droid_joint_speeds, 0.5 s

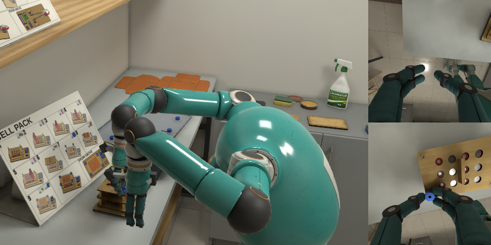R joints 126 14 -65 72 94 -100 -163, 440 162 101, 1 1 -100, -35 -93 -1, 13, tips 0 -17 145, 12 14 147, -12 13 146. L joints 125 115 -74 120 -64 104 -58, 361 393 171, 0 0 -100, -8 -100 0, 17, tips 0 18 145, 12 -17 146, -12 -17 147. Torso joints 384. Base. Camera 229 1321 858, 3 -91 -41, -100 -6 6

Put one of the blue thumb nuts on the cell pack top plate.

[0.02, 0.01, -0.04, 0.02, 0.02, 0.03, 0.68, 1.00, 0.000, 0.051, -0.027, 0.000, -0.031, -0.018, 0.000, -0.040, -0.015, 0.00, 0.00, 0.00, 0.00, 0.00, 0.00, 0.00, 0.86, 0.000, 0.000, 0.000, 0.000, 0.000, 0.000, 0.000, 0.000, 0.000, 0.000, 0.000, 0.000, 0.000]
